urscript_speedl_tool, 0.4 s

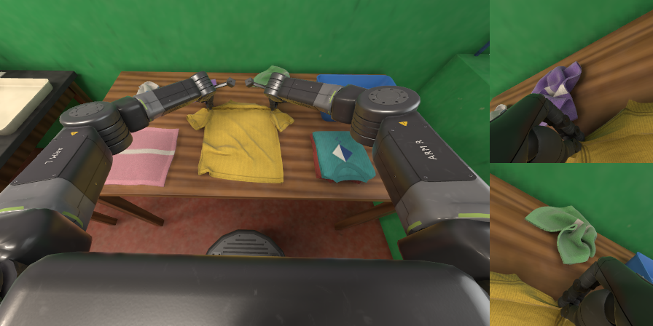R 126 542 604, 0 100 9, 36 -8 93, 0, tips 14 39 125, 24 45 124, 6 50 126, -10 43 56, -22 42 51. L -157 541 606, 0 100 8, 33 8 -94, 0, tips 15 -42 124, 25 -49 125, 6 -50 125, -10 -43 56, -22 -42 51. Base. Camera 566, 0 87 50, 100 0 0

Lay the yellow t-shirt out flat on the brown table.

speedl(in_tool([0.000, -0.002, 0.003, 0.03, 0.00, 0.04]), a=5) # right
rq_move(255) # right
set_thumb([0.000, 0.000, 0.000]) # right
set_index([0.000, 0.000, 0.000]) # right
set_middle([0.000, 0.000, 0.000]) # right
set_ring([0.000, 0.000, 0.000]) # right
set_little([0.000, 0.000, 0.000]) # right
speedl(in_tool([-0.001, 0.002, 0.005, -0.02, -0.01, -0.05]), a=5) # left
rq_move(255) # left
set_thumb([0.000, 0.000, 0.000]) # left
set_index([0.000, 0.000, 0.000]) # left
set_middle([0.000, 0.000, 0.000]) # left
set_ring([0.000, 0.000, 0.000]) # left
set_little([0.000, 0.000, 0.000]) # left
set_base([0.000, 0.000, 0.000])
